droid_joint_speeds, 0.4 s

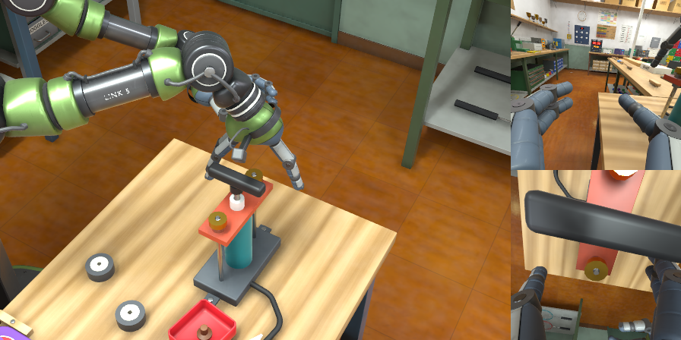R joints -23 20 82 -17 -65 -153, 616 -19 186, 0 0 -100, -100 2 0, 126, tips 0 -75 146, 12 74 146, -12 74 147. L joints 21 2 60 95 -82 -28, 581 199 150, 94 -34 0, -34 -94 1, 60, tips 0 39 146, 12 -38 146, -12 -38 147. Torso joints 836. Base. Camera 778 -795 1003, -14 69 -71, 98 20 0

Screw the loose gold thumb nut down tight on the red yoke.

[0.00, 0.00, 0.00, 0.00, 0.00, 0.00, 0.23, 0.000, 0.037, 0.001, 0.000, -0.042, 0.001, 0.000, -0.039, 0.001, 0.00, 0.00, 0.00, 0.00, 0.00, 0.00, 0.52, 0.000, 0.000, 0.000, 0.000, 0.000, 0.000, 0.000, 0.000, 0.000, 0.000, 0.000, 0.000, 0.000]
